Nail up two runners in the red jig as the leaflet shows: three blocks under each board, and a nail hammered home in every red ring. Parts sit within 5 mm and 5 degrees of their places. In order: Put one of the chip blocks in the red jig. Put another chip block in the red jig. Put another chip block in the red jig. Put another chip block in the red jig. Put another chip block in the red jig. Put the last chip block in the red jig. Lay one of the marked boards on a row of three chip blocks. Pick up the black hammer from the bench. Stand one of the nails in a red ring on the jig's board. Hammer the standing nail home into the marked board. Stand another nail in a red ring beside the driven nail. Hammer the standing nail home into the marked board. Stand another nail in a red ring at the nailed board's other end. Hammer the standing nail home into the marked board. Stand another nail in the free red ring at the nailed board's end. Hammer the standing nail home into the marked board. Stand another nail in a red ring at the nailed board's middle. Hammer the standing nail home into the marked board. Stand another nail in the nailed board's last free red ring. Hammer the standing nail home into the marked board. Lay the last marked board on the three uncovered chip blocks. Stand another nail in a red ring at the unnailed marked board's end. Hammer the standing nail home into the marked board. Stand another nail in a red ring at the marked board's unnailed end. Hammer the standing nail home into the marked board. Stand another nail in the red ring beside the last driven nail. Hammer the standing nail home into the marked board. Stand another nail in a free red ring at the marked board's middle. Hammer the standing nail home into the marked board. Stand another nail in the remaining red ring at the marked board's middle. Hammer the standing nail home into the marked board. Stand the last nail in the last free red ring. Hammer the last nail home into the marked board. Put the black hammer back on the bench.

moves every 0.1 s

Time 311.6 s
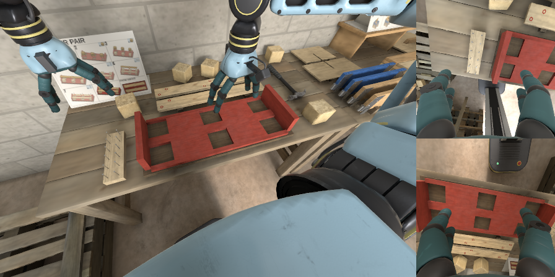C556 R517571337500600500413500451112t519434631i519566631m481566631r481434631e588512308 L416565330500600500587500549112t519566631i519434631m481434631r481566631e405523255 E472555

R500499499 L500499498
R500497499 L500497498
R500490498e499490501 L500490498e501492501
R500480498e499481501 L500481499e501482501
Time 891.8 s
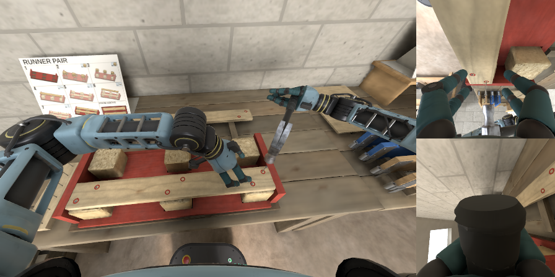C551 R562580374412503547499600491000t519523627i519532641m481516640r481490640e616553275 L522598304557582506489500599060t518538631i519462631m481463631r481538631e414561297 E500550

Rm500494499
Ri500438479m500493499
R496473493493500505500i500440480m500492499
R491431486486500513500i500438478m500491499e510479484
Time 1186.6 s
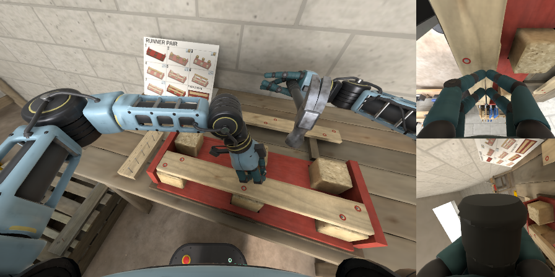C551 R548561364407498536487595471000t519524627i519533641m481512640r481490640e619549271 L534597299546588488528499596000t519508631i519493631m481492631r481509631e431550302 E500550

hold
Rm500491498
Rm500490498
Rm500490498
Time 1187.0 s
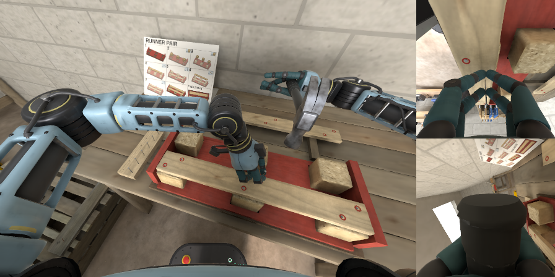C551 R548561364407498536487595471000t519524627i519533641m481513640r481490640e619549271 L534597299546588488528498596000t519508631i519493631m481492631r481509631e431550302 E500550

hold
L499500499501500499500
L499502498502500499500
L500504498503500499500
L500506498503500499500
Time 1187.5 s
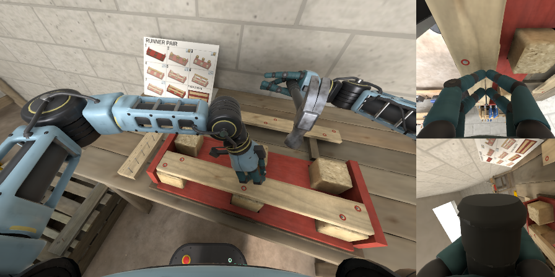C551 R548561364407498536487595471000t519524627i519533641m481513640r481490640e619549271 L534598299547588490528496596000t519508631i519493631m481492631r481509631e431550302 E500550

Rm500490498 L500507498503500499500
Rm500489498 L499507499
L499506499
hold
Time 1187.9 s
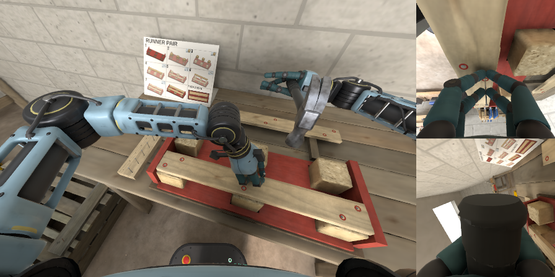C551 R548561364407498536487595471000t519524627i519533641m481513640r481490640e619549271 L534601299548587491528494596000t519508631i519494631m481492631r481509631e431550302 E500550

hold
Lr500498499
hold
Rm500488497
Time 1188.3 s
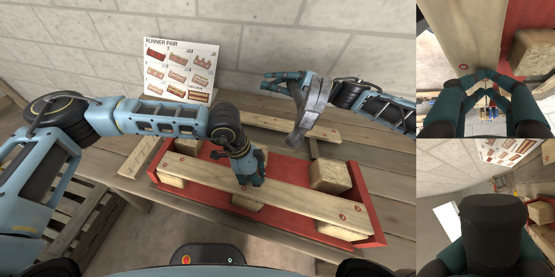C551 R548561365407498536487595471000t519524627i519533641m481514640r481490640e619549271 L534601299548587491528494596000t519508631i519494630m481493631r481509631e431551302 E500550

hold
hold
Rm500488496
R499499499
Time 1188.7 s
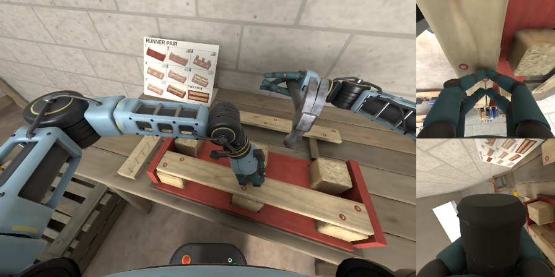C551 R548561365407498536487595471000t519524627i519533641m481508639r481490640e619549271 L534601299548587491528494596000t519508631i519494630m481493631r481509631e431551302 E500550

R497541500508501494500m500488496
R494607501528501485500e485540521
R495603499526501485500e486538519
R499516498500500497500e498503504
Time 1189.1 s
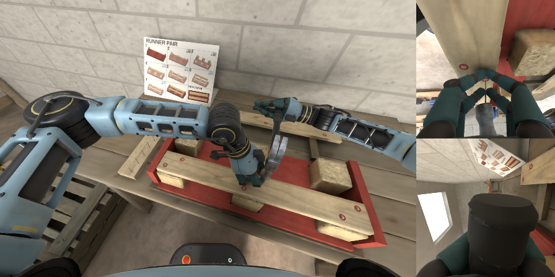C551 R547589365407500536498600496000t519524627i519533641m481502637r481489640e615558276 L534601299548587491528494596000t519508631i519494630m481492631r481508631e431551302 E500550

R502434496477500507500m500495499e510472489 Lr500498499
R502412495472500510500m500497499e510465487 Le500501501
R501437495477499508500m500494499r500501500e505475492
R500469498486499504500e501488498
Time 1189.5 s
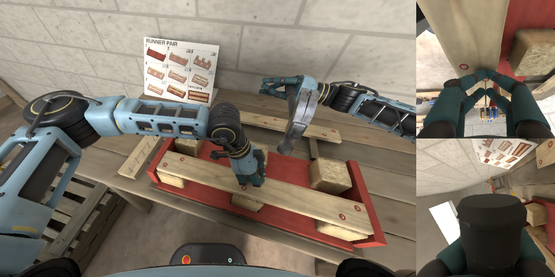C551 R549564364407501536490595471000t519523627i519533641m481506638r481489640e619550272 L534601299548587492528494596000t519508631i519494630m481492631r481508631e431550303 E500550

R500488500e499495502
Rm500494499e499499502
Rm500494499
Rm500495499
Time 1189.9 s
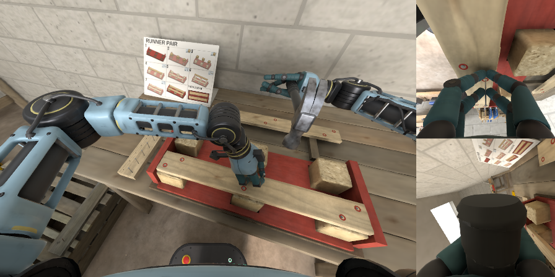C551 R549563364406500535489595470000t519523627i519533641m481510640r481490640e619549271 L534601299548587491528494596000t519508631i519494630m481492631r481508631e431550302 E500550

Rm500495499
hold
L499501499
hold
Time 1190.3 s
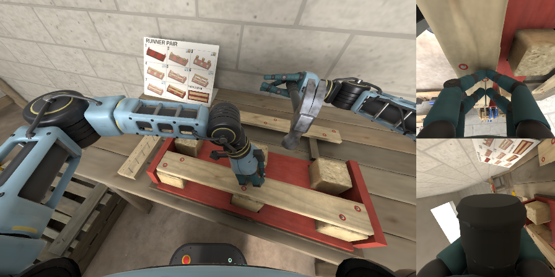C551 R549563364406500535489595470000t519523627i519533641m481512640r481490640e619549271 L534601299548587491528494596000t519508631i519494630m481492631r481508631e431550302 E500550

hold
Rm500492498
hold
hold
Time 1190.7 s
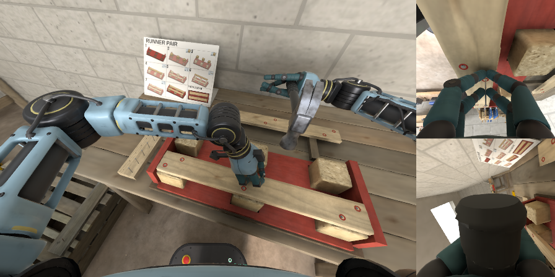C551 R549563364406500535489595470000t519523627i519533641m481511639r481490640e619549271 L534601299548587491528494596000t519508631i519494630m481492631r481508631e431550302 E500550

Rm500491498
Rm500491498
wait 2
Rm500491498
R500498498
R501497496
R500527496505500497500e498506503
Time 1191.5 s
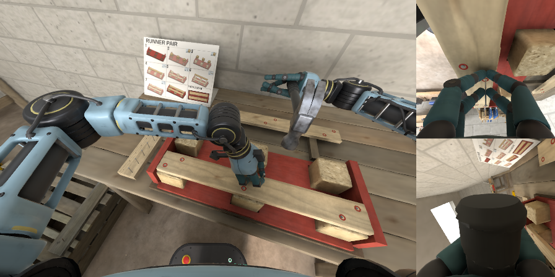C551 R549563364406500535489595471000t519523627i519533641m481510639r481490640e619549271 L534601299548587491528494596000t519508631i519494630m481492631r481508631e431550302 E500550

R496589499525501489500e489532516
R494607500530501486500e485541520
R498534499507501496500m500495499e496513506
R502446497480500506500e508478490
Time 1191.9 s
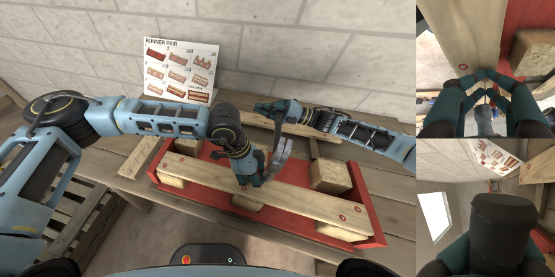C551 R548585364407499536496600492000t519523627i519533641m481506639r481490640e616559275 L534601299548588491528494596000t519508631i519493630m481491631r481508631e431550302 E500550

R503410495471500510500r500501500e511464485 Le500500501
R502428495475499509500m500494499r500500499e506473490
R500462498484499505500e502486496
Rr500499500e499494501
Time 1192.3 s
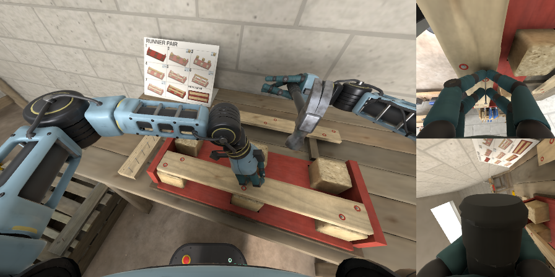C551 R550563364406500535488595470000t519523627i519533641m481513640r481490640e619549271 L534601299548587491528494596000t519508631i519494630m481492631r481508631e431550303 E500550

R499495500m500495499r500498500
hold
Rr500500499
R498522499503501497500m500492499r500501500
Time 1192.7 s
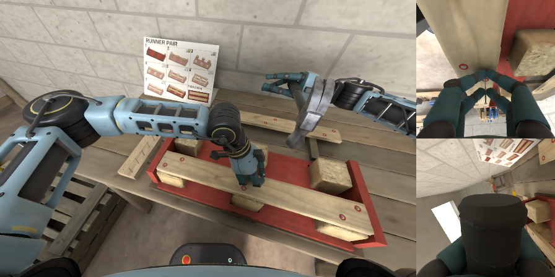C551 R550562364406499535488595470000t519523627i519532641m481515641r481489640e619548271 L534601299548588491528494596000t519508631i519494630m481492631r481508631e431550303 E500550

R494581502522502489500e490530516
R493615503532502485500m500491498e483545522
R496552501512501493500e492519512
R501459498484500505500e506481493
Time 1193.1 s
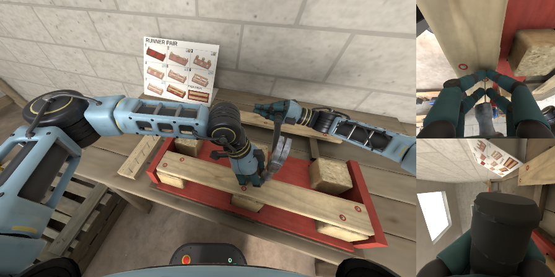C551 R548587364407500536497600494000t519523627i519533641m481508639r481490640e615559275 L534601299547588491528494596000t519508631i519494630m481491631r481508631e431550302 E500550

R503411495471500510500m500495499r500499500e512464484
R502423495474500509500e507470489
R500456497482499506500e502482497
R500481499r500501500e499491502
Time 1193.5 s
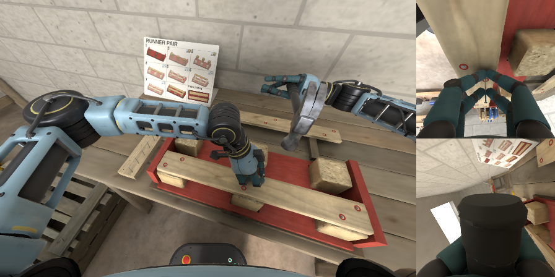C551 R549563364407500536488595470000t519523627i519532641m481512640r481489640e619549271 L534601299548588491528494596000t519508631i519495630m481492631r481508631e431550303 E500550

Rr500501500
hold
Rm500490498
Rr500499500
Rm500489497 Lt500501500i500498501m500501500r500501500
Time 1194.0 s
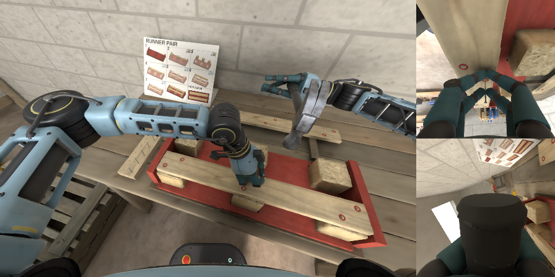C551 R549563364406499535488595471000t519523627i519532641m481514640r481490640e619548271 L534601299548588491528494596000t519508631i519494630m481492631r481508631e431550302 E500550

Rm500488497r500498500 Lt500504500i500494501m500497500r500504500
Lt500505500i500492501m500495500r500506500
Rr500501500 Lt500504500i500491501m500495500
Rm500491498 Li500491502
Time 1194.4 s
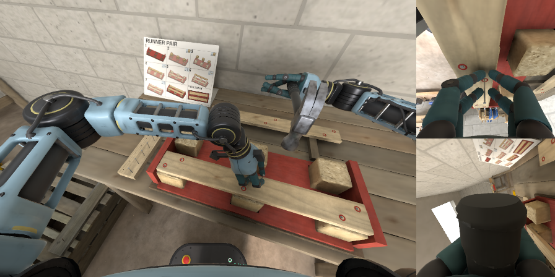C551 R549563364406499535488595471000t519523627i519532641m481509639r481488640e619548271 L534601299548587491528494596005t519513631i519492629m481488631r481513631e431550302 E500550

L496500499t500507500i500485502m500492500r500507500
L486497502499500499500t500518500i500471501m500482500r500518500
Rm500492498r500499500 L474494506498500498500t500523500i500461499m500477500r500523500
R497502499497500499500 L459488510494500494500i500463497
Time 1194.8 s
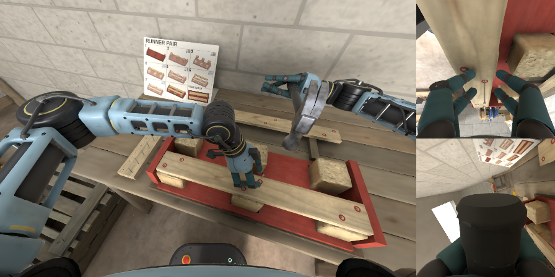C551 R549563364406499535488595471000t519523627i519532641m481510639r481490640e619548271 L530600300548587491528495596044t519529631i519469631m481472632r481528631e427551302 E500550

R496506500500500498500 L453484512492500491500i500480498
R495513500504500495500r500499500 L464487509493501493500i500501501
R495519501507501494500 L481493504496501496500i500510502
R496524501509501493500 Li500511502
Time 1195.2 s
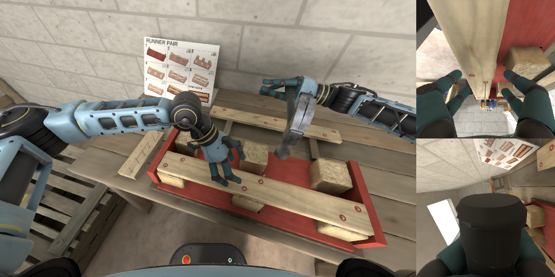C551 R549567364406500535492597479000t519523627i519532641m481509639r481489640e619550272 L519596303555582484528499596066t519538631i519455630m481463631r481537631e413554297 E500550

R496524501509501493500
R496516500505500495500
hold
Li500501500
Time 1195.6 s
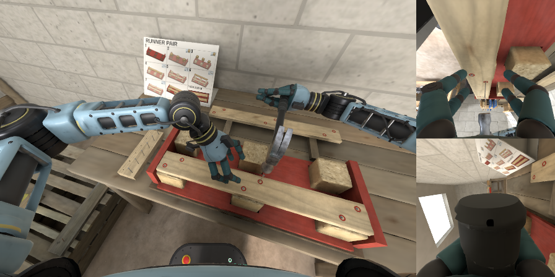C551 R547574365407501536498600492000t519523627i519532641m481510639r481489640e618553273 L518596304555582484528500596060t519538631i519461631m481463631r481538631e412554296 E500550

hold
hold
R498457493487499506500
R496432489484499510500e506481490
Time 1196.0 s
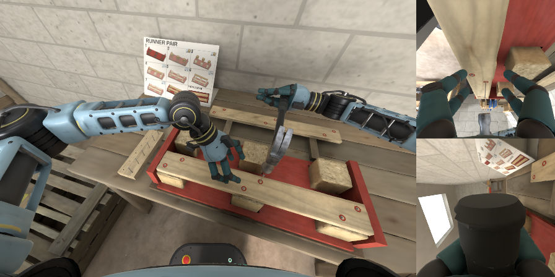C551 R547574365407502536498600491000t519523627i519532641m481510639r481489640e618552272 L518596304555582484528500596060t519538631i519461631m481463631r481538631e413554297 E500550

R493488496502500503500e499499502
R491580507526502490500e484534523
R492610513532503486500e479546528
R496571509e486530516
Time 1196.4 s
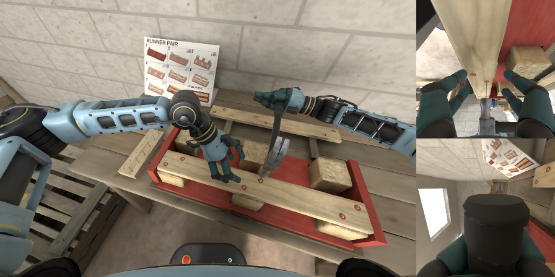C551 R545582366407497536500600508000t519523627i519533641m481505638r481488640e615558277 L518596304555582484528500596060t519538631i519461631m481463631r481538631e413554297 E500550

R501476496490500503500m500498500e505488495
R505392483465497513500m500505502e518455477 Le499501500
R503414485474498510500m500507502e515466481
R497517499505501498500i500457491m500499500e495508507
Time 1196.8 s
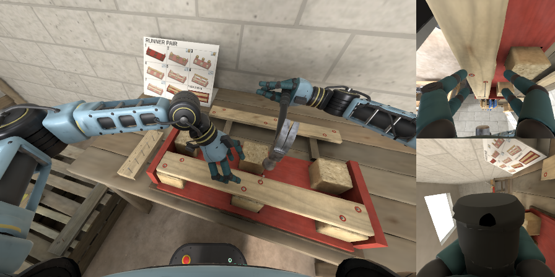C551 R546564363407497536493599489000t519523627i519532641m481514640r481488640e619550271 L518596303556582484528500596060t519538631i519461631m481463631r481538631e413554297 E500550

R494597511527503488500i500466495e480540527
R495591513525502489500i500463494m500501500e481538523
R499515502504501498500i500458493e497506504
R503420488475499509500i500455493e515466482 Le499500500
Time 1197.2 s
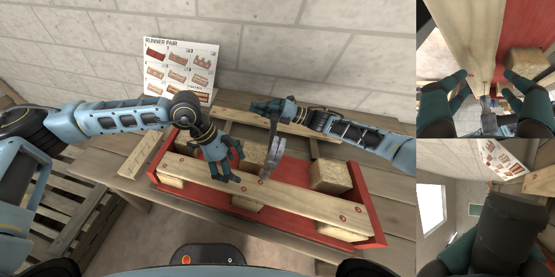C551 R545588366407498536501600510000t519525626i519536641m481511640r481487640e614560276 L518596303555582483528500596060t519538631i519461631m481463631r481538631e412554296 E500550

R505389483469498512500i500451491e518456476
R500471494494500502500i500449490m500499500e503489497
R495573508522502490500i500459494e483532523
R494602514528503487500i500455492m500495499e479543527
